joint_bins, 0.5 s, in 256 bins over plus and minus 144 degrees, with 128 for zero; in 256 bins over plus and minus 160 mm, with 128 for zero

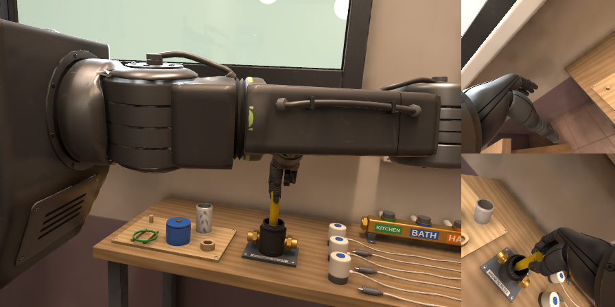R joints 96 80 -104 117 64 -52 41, 500 -336 137, 1 0 -100, 100 9 1, 13, tips 12 27 105, 20 53 105, 5 52 105, -8 35 48, -18 34 44. L joints 121 46 -112 111 75 -67 69, 544 163 259, 0 0 -100, -100 0 0, 81, tips 13 10 103, 18 -89 104, 3 -90 105, -11 -90 102, -24 -88 86. Torso joints 637. Base. Camera -262 -338 387, 97 14 -20, 15 -99 5

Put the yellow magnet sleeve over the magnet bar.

124 127 127 127 124 132 131 0 128 128 128 128 128 128 128 128 128 128 128 128 128 128 128 128 128 128 128 128 128 128 255 128 128 128 128 128 128 128 128 128 128 128 128 128 128 128 128 128 128 128
